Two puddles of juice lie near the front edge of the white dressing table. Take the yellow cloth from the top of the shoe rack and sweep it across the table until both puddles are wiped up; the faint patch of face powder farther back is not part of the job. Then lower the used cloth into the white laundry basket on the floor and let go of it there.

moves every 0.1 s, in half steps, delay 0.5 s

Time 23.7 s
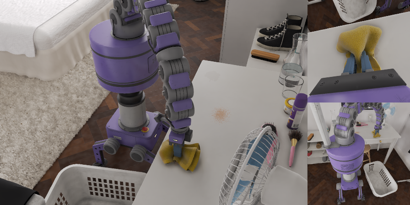C539 R511721452500600499537501593019e500612490

R466436537500494498500
R433438535502492500500
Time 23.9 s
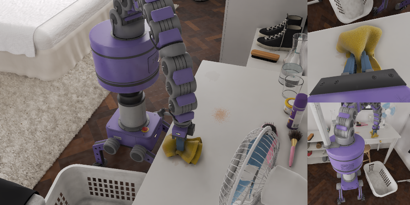C539 R514721460500600499537501593019e501610492

R412454529502490500500
R398476530502490500500
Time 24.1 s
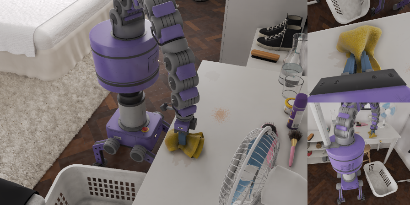C539 R516720467500600500536501593019e502606495

R391484524500492500500
R388492527501492502500
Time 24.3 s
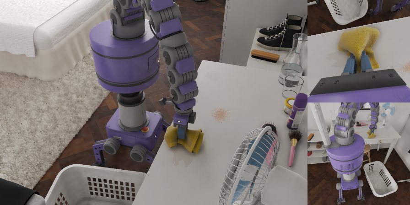C539 R512714471500600499535500594019e497599497

R388492525501490502500
R390490526500490500500
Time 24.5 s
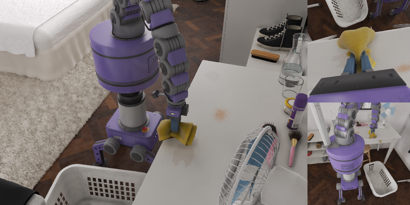C539 R503710474500600500532500595019e489594498

R391490524500492500500
R390492528502492500500
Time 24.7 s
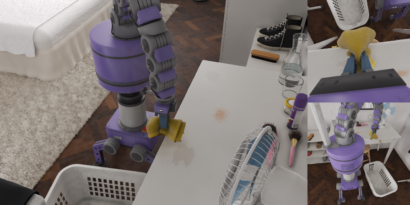C539 R491708476501600500530500595019e478591499

R395492525501490502500
R410492521500492502500
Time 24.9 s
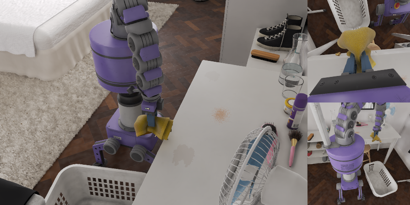C539 R479708479500600500527500596019e469590499

R434494514500494502500
R465496510
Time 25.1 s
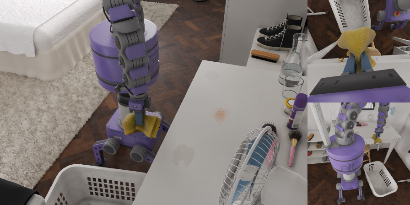C539 R467707482501600500525500597019e458588501

R491496504500496500500
R501496502
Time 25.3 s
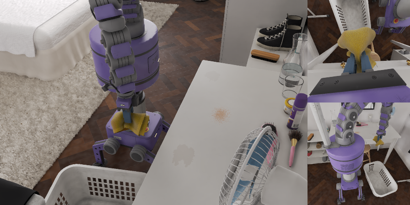C539 R456706484501600500522500598019e447587503

hold
hold
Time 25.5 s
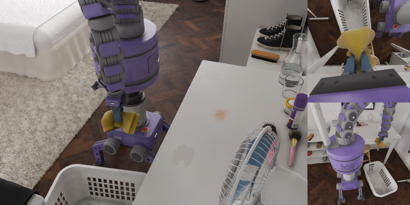C539 R448706486500600500521500598019e441587505

hold
hold
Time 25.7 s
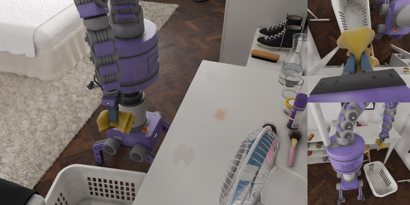C539 R447706486500600500520500598019e440587505

hold
hold
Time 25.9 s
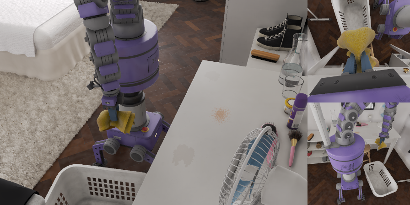C539 R447706486500600500520500598019e440587505

hold
hold
